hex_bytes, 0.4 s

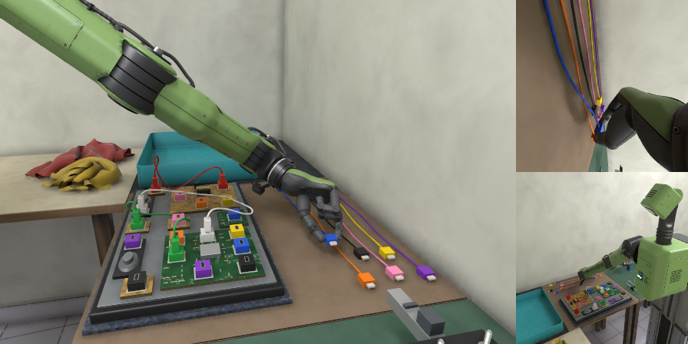R 128 319 570, 17 59 -79, 98 -5 17, 7, tips 14 32 124, 15 63 126, 7 45 63, -10 43 56. Base. Camera 359, 0 32 95, 100 1 0

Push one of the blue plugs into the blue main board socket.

6DE81C71B800800800FFF800800800800800800800800800800800800800800800
